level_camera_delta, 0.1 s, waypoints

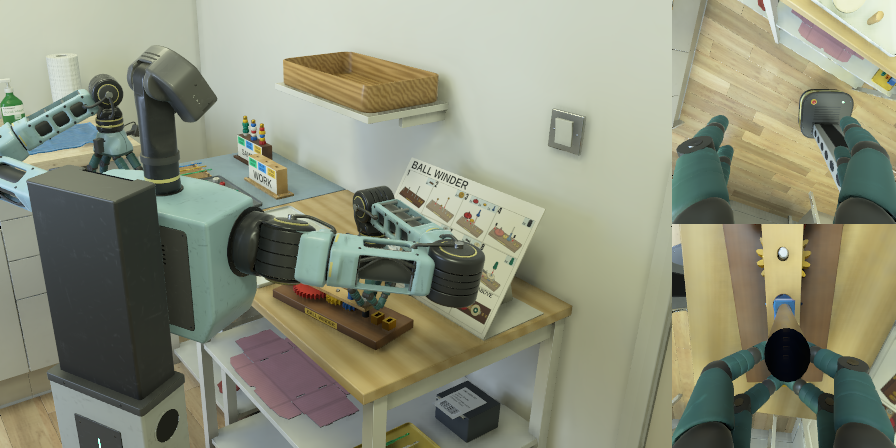R 79 750 1322, 1 100 0, 70 -1 72, 20, tips 18 -17 130, 19 19 130, -19 5 129, -19 -4 130. L -504 574 1545, 0 100 0, 88 0 -47, 112, tips 19 66 131, 19 -66 131, -19 -66 131, -19 66 131. Base. Camera 1620, 0 40 92, 100 0 0

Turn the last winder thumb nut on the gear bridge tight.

R494500496500556500485t500532480i500454465m500460461r500540461 L500500500 B500499500
